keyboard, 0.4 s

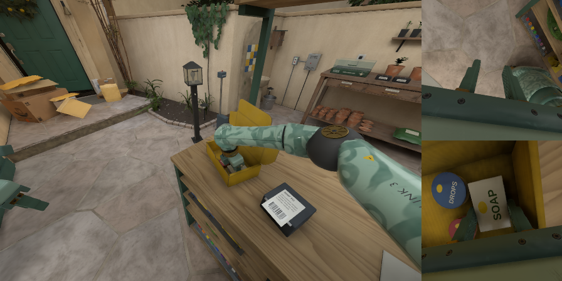R 112 485 430, 28 95 12, 39 0 -92, 52. L -474 363 196, 2 97 23, 99 1 -14, 39. Base. Head 0 37. Camera 514, 0 60 80, 100 0 0

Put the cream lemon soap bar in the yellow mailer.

R> f4 s1 z15
